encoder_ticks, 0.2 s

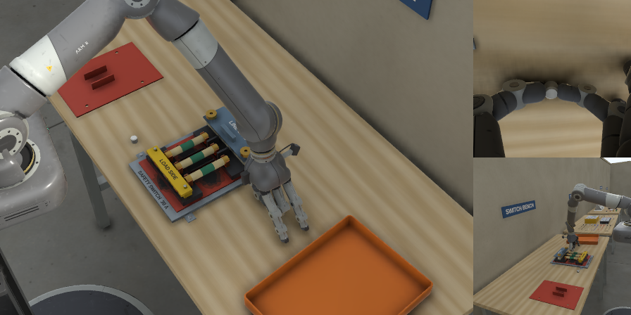R joints -20 65 -38 98 42 37 26, 610 -127 866, 2 -15 -99, 16 -98 15, 11, tips 0 -19 157, 30 99 175, 0 15 160, -30 100 175. Torso joints 908. Base. Camera 136 -1093 2293, 25 61 -75, 91 -42 -4
1822,2788,1619,3163,2530,2474,2349,11,0,-19,157,30,99,175,0,15,160,-30,100,175,908,0,0,2048

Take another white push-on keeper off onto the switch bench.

1821,2787,1619,3164,2529,2475,2350,0,0,-20,157,30,99,175,0,15,161,-30,99,175,908,0,0,2048
